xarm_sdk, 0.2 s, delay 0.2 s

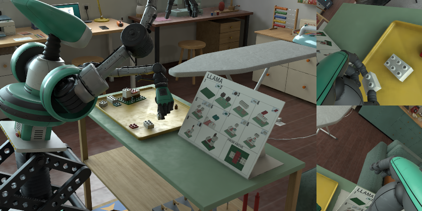R 600 -132 1265, -1 1 -100, 100 -9 -1, 96, tips 15 -12 123, 21 106 124, 4 106 125, -13 107 122, -28 104 102. L 546 -80 799, 2 0 -100, 37 93 1, 15, tips 18 -27 107, 17 -69 108, 7 -44 65, -10 -41 58, -21 -40 53. Base. Camera -352 -1435 1536, 50 77 -38, 84 -55 0
right.set_servo_cartesian([599.5, -132.2, 1264.5, -179.7, -0.3, 84.7])
right.set_gripper_position(850)
right.move_thumb(15.0, -12.0, 123.1)
right.move_index(21.1, 105.6, 124.2)
right.move_middle(4.0, 106.3, 125.3)
right.move_ring(-12.5, 106.7, 121.6)
right.move_little(-28.1, 104.4, 102.2)
left.set_servo_cartesian([546.0, -79.7, 799.0, 179.5, 1.1, 158.0])
left.set_gripper_position(129)
left.move_thumb(17.6, -26.6, 106.9)
left.move_index(17.0, -68.5, 107.7)
left.move_middle(6.6, -43.7, 65.3)
left.move_ring(-9.7, -40.6, 58.5)
left.move_little(-21.2, -39.9, 53.2)
base.move(0.0, 0.0, 0.0)

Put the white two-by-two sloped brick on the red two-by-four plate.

right.set_servo_cartesian([599.7, -131.1, 1264.5, -179.7, -0.3, 84.7])
left.set_servo_cartesian([566.7, 23.4, 815.8, 179.7, 1.1, 168.0])
left.set_gripper_position(0)
left.move_thumb(19.5, -49.6, 94.9)
left.move_index(21.8, -46.5, 95.9)
left.move_middle(6.6, -44.8, 62.2)
left.move_ring(-10.7, -42.1, 56.3)
left.move_little(-21.0, -40.5, 52.2)
base.move(0.1, -0.1, 0.0)
